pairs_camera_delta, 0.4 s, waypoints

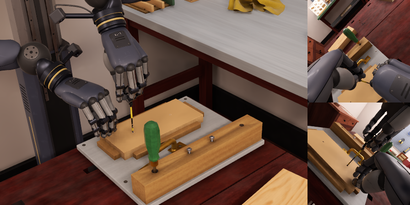R -100 55 1056, 39 88 28, 75 -12 -65, 1, tips 16 40 124, 21 56 125, 4 55 125, -12 57 121, -28 58 110. L -65 -14 1008, 6 86 51, -46 -43 78, 0, tips 12 -49 121, 22 -46 124, 4 -53 126, -13 -52 120, -27 -49 110. Base. Camera 617, -6 -86 -51

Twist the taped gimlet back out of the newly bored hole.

R: position x=-1 y=+7 z=+5 rotation rx=+0.1 ry=-0.3 rz=+0.7 grip=+18 thumb thumb_x=-3 thumb_y=-18 thumb_z=+2 | L: position x=+0 y=-14 z=-5 rotation rx=+0.8 ry=+7.4 rz=+3.9 thumb thumb_x=+0 thumb_y=+7 thumb_z=+0 index index_x=+0 index_y=-8 index_z=+2 middle middle_x=+0 middle_y=-6 middle_z=-1 ring ring_x=+0 ring_y=-6 ring_z=+0 little little_x=+0 little_y=-6 little_z=+0 | base forward=+0 left=+0 turn_left=+0.0
